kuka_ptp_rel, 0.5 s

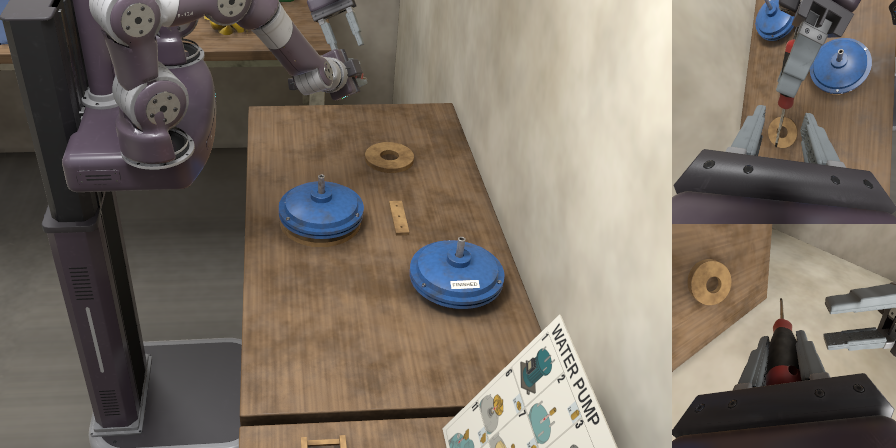R joints -28 -7 86 66 132 39 -97, 455 141 295, 47 79 -40, -33 58 75, 33. L joints 23 14 15 115 58 46 10, 441 206 334, 34 -51 -79, -90 7 -43, 48. Torso joints 808. Base. Camera 261 -1403 1080, 8 79 -61, 100 -9 2

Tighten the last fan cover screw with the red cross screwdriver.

R: PTP_REL {A1 -0.02, A2 -0.41, A3 0.08, A4 0.29, A5 0.03, A6 -0.01, A7 -0.04}
R: GRIP(1.4)
L: PTP_REL {A1 -2.44, A2 1.75, A3 1.73, A4 -0.85, A5 3.75, A6 -2.47, A7 -2.42}
